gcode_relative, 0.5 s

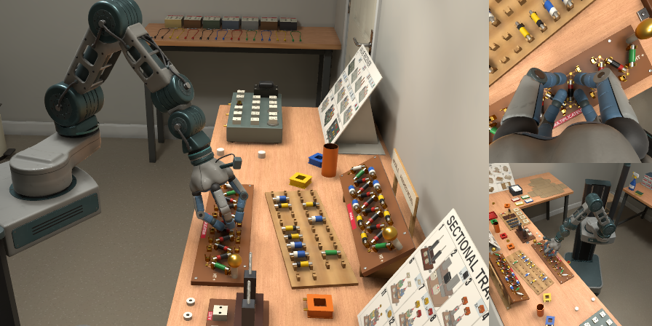R 320 -376 55, 6 -45 -89, -78 53 -32, 27, tips 0 -23 158, 22 0 157, 0 23 157, -23 0 157. Base. Camera -587 -1161 794, 70 57 -44, 64 -77 1

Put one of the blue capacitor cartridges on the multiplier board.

G91 G1 X-0.3 Y-1.9 Z16.0 A0.5 B-0.1 C0.5 S33.9
M100 (thumb) 0.0 -3.5 0.5
M100 (index) 3.0 0.0 -0.2
M100 (middle) 0.0 3.2 -0.2
M100 (ring) -2.3 0.0 0.2
